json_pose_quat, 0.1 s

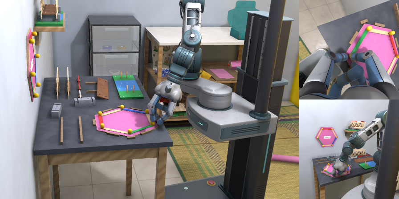R 371 80 812, 40 8 -91, 20 -98 0, 19, tips 0 -18 158, 20 0 157, 0 20 158, 24 0 98. Camera 903 1321 1442, -34 -86 -38, -93 35 4
{"arm": {"position": [0.371, 0.080, 0.812], "rotation": [0.020, -0.973, -0.098, -0.208], "gripper": 0.019, "thumb": [0.000, -0.018, 0.158], "index": [0.020, 0.000, 0.157], "middle": [0.000, 0.020, 0.158], "ring": [0.024, 0.000, 0.098]}}

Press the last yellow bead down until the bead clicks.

{"arm": {"position": [0.370, 0.078, 0.801], "rotation": [0.019, -0.974, -0.099, -0.204], "ring": [0.023, 0.000, 0.098]}}
